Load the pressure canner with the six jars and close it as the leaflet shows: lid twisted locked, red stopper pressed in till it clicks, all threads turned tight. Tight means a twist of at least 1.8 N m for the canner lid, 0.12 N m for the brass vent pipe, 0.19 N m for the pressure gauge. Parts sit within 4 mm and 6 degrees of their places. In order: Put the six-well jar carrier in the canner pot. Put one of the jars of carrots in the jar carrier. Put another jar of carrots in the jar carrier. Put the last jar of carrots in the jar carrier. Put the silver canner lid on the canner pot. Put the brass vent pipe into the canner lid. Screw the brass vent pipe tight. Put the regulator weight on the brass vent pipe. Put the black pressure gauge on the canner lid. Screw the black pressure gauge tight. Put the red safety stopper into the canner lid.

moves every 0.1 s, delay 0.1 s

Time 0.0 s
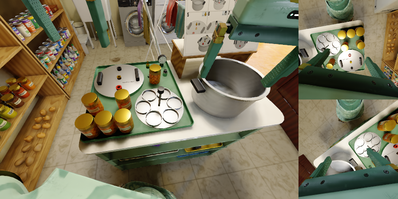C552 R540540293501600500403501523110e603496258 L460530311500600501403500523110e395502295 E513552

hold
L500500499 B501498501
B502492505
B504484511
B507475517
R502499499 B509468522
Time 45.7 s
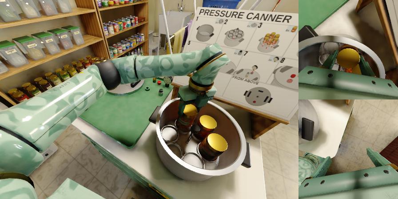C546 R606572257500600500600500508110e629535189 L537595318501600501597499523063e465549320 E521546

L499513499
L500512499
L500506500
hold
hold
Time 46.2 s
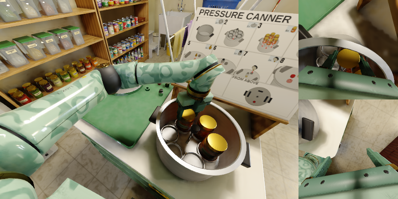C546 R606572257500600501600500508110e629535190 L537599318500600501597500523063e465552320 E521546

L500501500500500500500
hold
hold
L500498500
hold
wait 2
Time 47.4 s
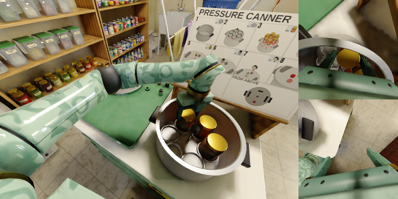C546 R606572257500600500600500508110e629535189 L537597318500600500597500523070e465551320 E521546

L500462499
L499453499
L491453501500499500500
L481459504500498500500
L467476507500498500500
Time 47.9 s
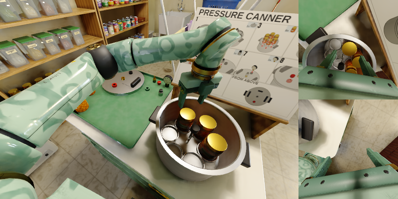C546 R606572257500600501600500508110e629535190 L534576319500600501597500524070e462536322 E520546

L455494510500498500500
L448505511499498501500
L447507511499498501500e450510506
L448507510e451510502
L448507511500498501500
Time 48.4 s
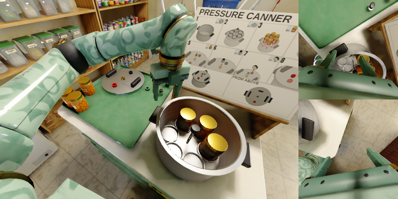C546 R606572257500600500600500508110e629535189 L508575324500600501596499527070e437538325 E521546

L447507511500498501500
L447507511500498500500
L448507511
L448507511499498501500
L448507511
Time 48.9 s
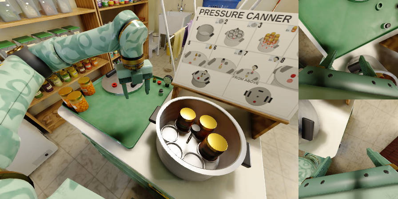C546 R606572257500600501600500508110e629535189 L480579331501600501595499531070e410540320 E521546

L448507511500498501500
L447506511
L449506511500498500500
L449506511
L448506511500498501500
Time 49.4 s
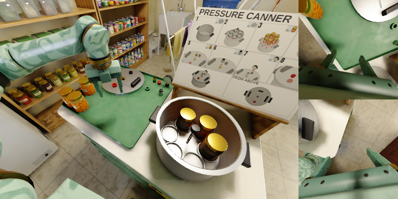C546 R606572257500600501600500508110e629535189 L453583337501600500594499534070e388541306 E521546

L449506511500498501500
L449506511
L450505511500498500500
L450505511
L450506511500498500500
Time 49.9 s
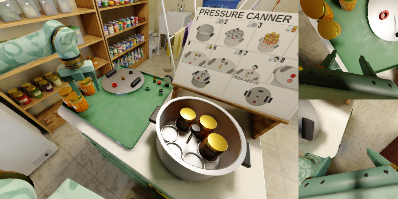C546 R606572257500600501600500508110e629535189 L425586344501600500593499536070e375541292 E521546

L451506510
L460504508501498501500
L470503507
L483501504
hold
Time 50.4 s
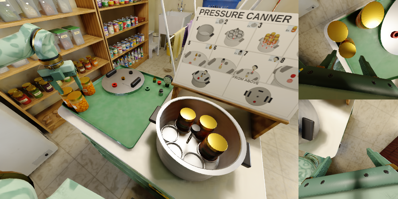C546 R606572257500600501600500508110e629535189 L406588348500600500592500539070e370540284 E521546

hold
hold
L500500500
L500500500500500500512
L500506500
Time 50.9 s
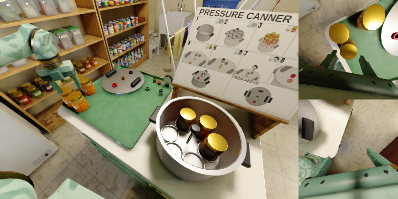C546 R606572257500600501600500508110e629535189 L406588348500600500592500539075e370540284 E521546

L501514500
L501519499
L501520499
L501518500
L501515500
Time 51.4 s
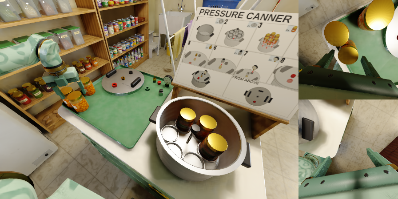C546 R606572257500600501600500508110e629535189 L407598348500600500592500539082e371542285 E521546

L501510500
hold
hold
L499499499
L499499499500500500460
L500500499500500500460
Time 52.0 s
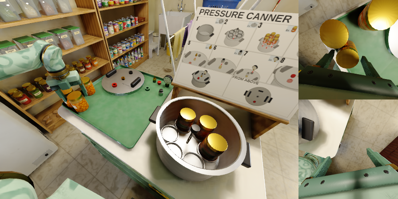C546 R606572257500600501600500508110e629535189 L407600348500600500592500539082e370542285 E521546

L500500500500500500460
L500500500500500500490
L500499500500500500490
L500489500500500500490
L500476500
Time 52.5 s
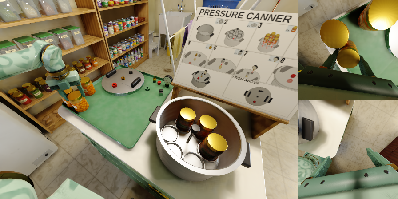C546 R606572257500600500600500508110e629535189 L407599348500600500592500539063e371542284 E521546

L501463500500501499500
L501454499500503499500
L501448500500505500500
L501446500500506500500
L509450495500506500500
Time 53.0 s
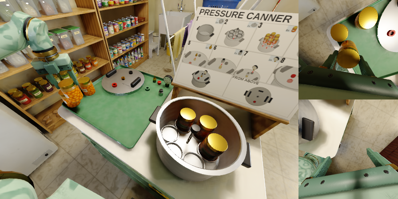C546 R606572257500600500600500508110e629535189 L407575348500600500594500533063e372539287 E521546

L520457490500506499500
L533471483500507500500
L543486478500506500500e506494510
L547495475500506500500
L548496475500506500500
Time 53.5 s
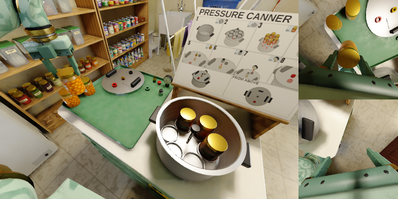C546 R606572257500600500600500508110e629535189 L424563339500600500598500522062e376536293 E521546

L547497474499506500500
L548497474499506500500
L547496475500505499500
L547496475500505499500e524496524
L548497474500506500500e528495526
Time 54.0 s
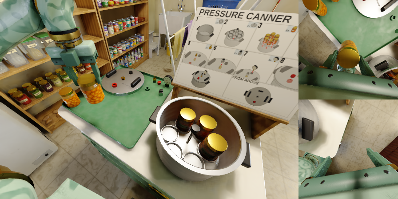C546 R606572257500600500600500508110e629535189 L449562326500600500599500512062e386536304 E521546

L548497474500506500500e535496528
L548497474499506500500
L548496475499506500500e542494526
L547496475500506500500e546495524
L548496474500505499500e551495521
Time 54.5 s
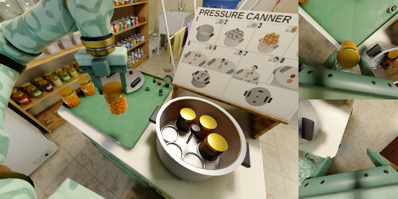C546 R606572257500600500600500508110e629535190 L475561313499600500600501501062e408533318 E521546

L548497475500505499500e554498518
L548496475500506500500
L548497474500506500500
L548496474500506499500
L548496475500505499500
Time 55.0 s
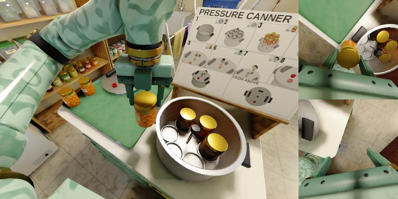C546 R606572257500600500600500508110e629535189 L500560299499600500600501491063e438531325 E521546

L548496475500505499500
L548497474500506499500
L548497474500506499500
L547497475500505500500
L545497476500505500500e547497482
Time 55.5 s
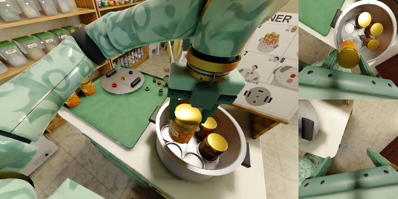C546 R606572257500600500600500508110e629535189 L525559286499600500598501482063e466527320 E521546

L538497480500505499500
L529497485499504499500
L517498491
L506498496
hold
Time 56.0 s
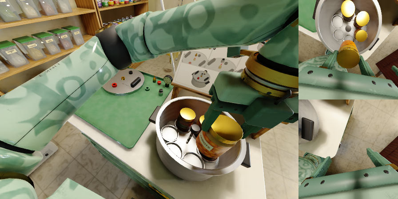C546 R606572257500600500600500508110e629535190 L538559279499600499597500476063e478527314 E521546

hold
L500513498501500499500
L500529497
L500540497501500499500
L500545499
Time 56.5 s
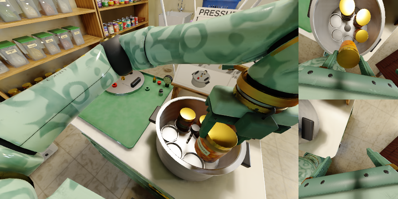C546 R606572257500600500600500508110e629535189 L538569278501600501597499476062e478535315 E521546

L499547500
L499546500
L499538499e498530499
L500529499
L500520500
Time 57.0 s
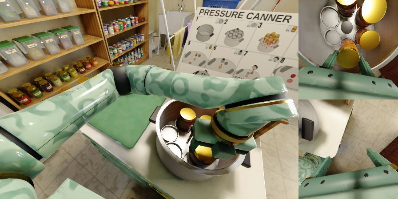C546 R606572257500600500600500508110e629535189 L538592278501600501597499476062e477551315 E521546

L499515500
L499513500
L499512499
L500506500
L500501500500500500500
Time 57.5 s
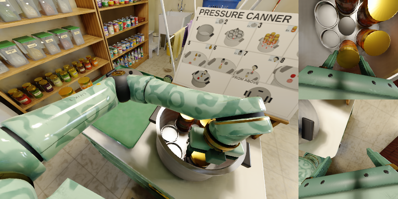C546 R606572257500600501600500508110e629535189 L538599278501600500597499476062e476555315 E521546

hold
hold
L500498500500500500500
hold
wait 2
L500500500500500500510
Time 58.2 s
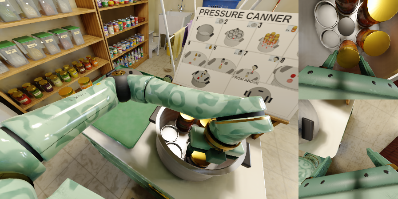C546 R606572257500600500600500508110e629535189 L538599278501600500597499476062e476555315 E521546

L500500500500500500508
L499500499
hold
L499494500
L500481500
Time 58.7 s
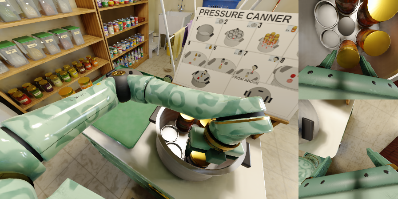C546 R606572257500600501600500508110e629535189 L538599278501600500597499476070e476555315 E521546

L500466499
L500454499
L496450502
L485457510
L473470519
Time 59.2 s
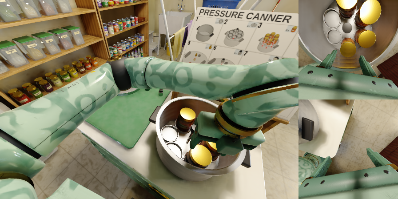C546 R606572257500600501600500508110e629535190 L537578279501600500597499476070e475539317 E521546

L463489526e461497517
L457500531e452506517
L455505533
L455506533
L454507533
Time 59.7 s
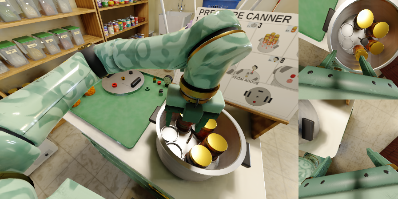C546 R606572257500600501600500508110e629535189 L517574295501600500597499476070e450540325 E521546

L454507533
L454506533
L455506533
L455506533
L455506533
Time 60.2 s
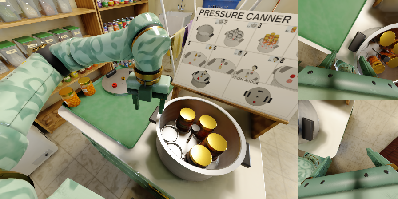C546 R606572257500600501600500508110e629535189 L493577313501600500597499476070e420540323 E521546

L455506533
L456506532500500500500
L455505532
L454505533
L455505533
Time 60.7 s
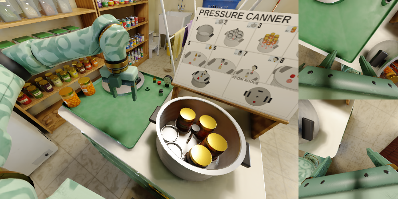C546 R606572257500600501600500508110e629535189 L469580331501600499597499476070e397539313 E521546

L456506533
L455505533
L456505533
L456505534
L456505533
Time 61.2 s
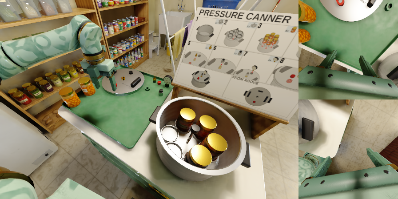C546 R606572257500600501600500508110e629535189 L445583349501600499597499476070e387539305 E521546

L455505533
L455505533
L456506533
L456505533
L457505533
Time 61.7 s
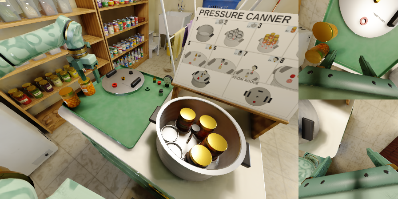C546 R606572257500600501600500508110e629535189 L421586367501600499597499476070e386539304 E521546

L462505530
L469504524
L478502517
L490500508
hold
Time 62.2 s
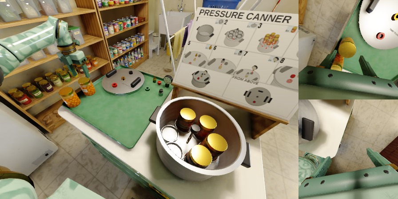C546 R606572257500600501600500508110e629535189 L405588379500600499597500476070e390539308 E521546

hold
hold
L500500500
L500500500500500500512
L501506500
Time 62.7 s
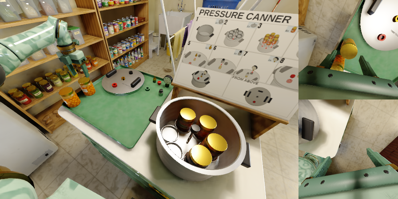C546 R606572257500600501600500508110e629535189 L405588379500600500597500476072e390539308 E521546

L501514500
L501518500
L501519500501500499500
L500518500
L500516500
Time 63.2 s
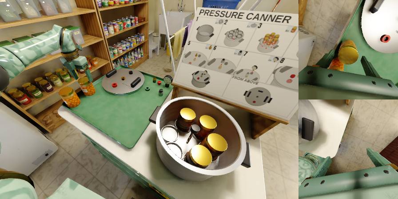C546 R606572257500600501600500508110e629535190 L405598380500600500597500476082e390543308 E521546

L501509500
hold
hold
hold
L499500500500500500460
L499500500500500500460
